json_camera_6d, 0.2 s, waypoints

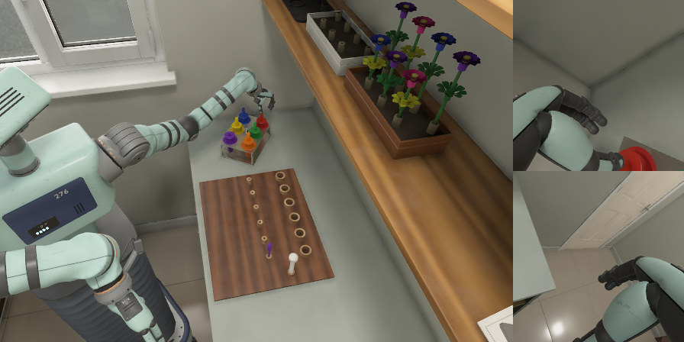R -215 315 703, -1 68 74, 66 56 -50, 81, tips 13 -10 103, 18 89 104, 3 90 105. L 40 -261 1480, 0 67 74, -79 45 -41, 34, tips 13 -16 104, 18 -63 106, 3 -63 105. Base. Camera 1096, 1 -67 -74
{"right": {"position": [-0.215, 0.315, 0.703], "rotation": [0.752, -0.483, 0.449, 0.659, 0.558, -0.504], "gripper": 0.081, "thumb": [0.013, -0.010, 0.103], "index": [0.018, 0.089, 0.104], "middle": [0.003, 0.090, 0.105]}, "left": {"position": [0.040, -0.261, 1.480], "rotation": [0.611, 0.590, -0.527, -0.791, 0.453, -0.411], "gripper": 0.034, "thumb": [0.013, -0.016, 0.104], "index": [0.018, -0.063, 0.106], "middle": [0.003, -0.063, 0.105]}, "base": [0.000, 0.000, 0.000]}

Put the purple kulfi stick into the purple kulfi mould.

{"right": {"position": [-0.215, 0.315, 0.703], "rotation": [0.752, -0.482, 0.450, 0.660, 0.558, -0.504], "gripper": 0.081, "thumb": [0.013, -0.010, 0.103], "index": [0.018, 0.089, 0.104], "middle": [0.003, 0.090, 0.105]}, "left": {"position": [0.039, -0.224, 1.441], "rotation": [0.525, 0.629, -0.573, -0.851, 0.385, -0.358], "gripper": 0.035, "thumb": [0.013, -0.015, 0.104], "index": [0.018, -0.063, 0.106], "middle": [0.003, -0.064, 0.105]}, "base": [0.000, 0.000, 0.000]}
